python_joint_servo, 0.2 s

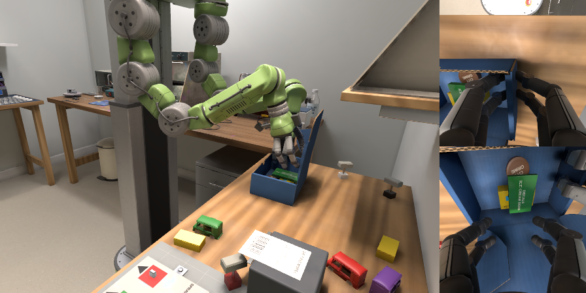R joints -21 0 33 90 138 123 67, 544 -14 898, 37 15 -92, -5 99 15, 65, tips 18 -41 147, 18 40 146, -18 41 147, -18 -39 147. L joints -8 -13 50 73 135 139 48, 468 111 825, 0 -14 -99, -2 99 -14, 3, tips 18 9 145, 18 -10 146, -18 -8 146, -18 11 146. Torso joints 697. Base. Camera 731 -765 1199, -49 80 -34, 85 53 3
right.servo_j([-0.372, -0.008, 0.584, 1.570, 2.404, 2.152, 1.173])
right.gripper.move(0.065)
right.move_thumb(0.018, -0.041, 0.147)
right.move_index(0.018, 0.040, 0.146)
right.move_middle(-0.018, 0.041, 0.147)
right.move_ring(-0.018, -0.039, 0.147)
left.servo_j([-0.134, -0.236, 0.872, 1.279, 2.360, 2.425, 0.839])
left.gripper.move(0.003)
left.move_thumb(0.018, 0.009, 0.145)
left.move_index(0.018, -0.010, 0.146)
left.move_middle(-0.018, -0.008, 0.146)
left.move_ring(-0.018, 0.011, 0.146)
torso.move(0.697)
base.move(0.000, 0.000, 0.000)

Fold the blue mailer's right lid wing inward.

right.servo_j([-0.364, -0.096, 0.620, 1.649, 2.382, 2.195, 1.138])
right.gripper.move(0.066)
right.move_thumb(0.019, -0.041, 0.147)
right.move_index(0.018, 0.041, 0.146)
right.move_ring(-0.018, -0.037, 0.148)
left.servo_j([-0.134, -0.240, 0.874, 1.284, 2.363, 2.421, 0.830])
left.gripper.move(0.000)
left.move_thumb(0.018, -0.014, 0.131)
left.move_index(0.018, 0.027, 0.121)
left.move_middle(-0.018, 0.026, 0.121)
left.move_ring(-0.018, -0.026, 0.123)
